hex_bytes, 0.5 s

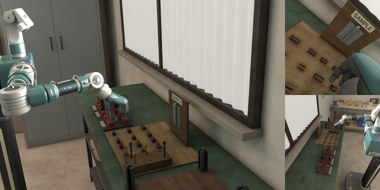R -134 544 1278, 1 100 0, 95 -1 32, 12, tips 15 28 125, 15 66 126, 7 44 74, -10 41 66, -22 39 59. Base. Camera 1490, -2 33 95, 100 6 0

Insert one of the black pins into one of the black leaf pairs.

2337F58678098087FCE08800800800800800800800800800800800800800800800800800800
